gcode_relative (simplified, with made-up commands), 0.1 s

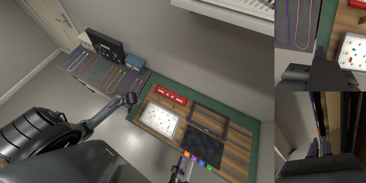R 223 -379 36, 100 9 0, 0 0 -100, 16. L 373 162 120, 25 3 -97, 10 -100 0, 0. Base. Camera 206 32 868, 30 21 -93, 58 -82 0

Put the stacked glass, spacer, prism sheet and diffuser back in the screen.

T1 G91 G1 X3.6 Y0.1 Z0.0
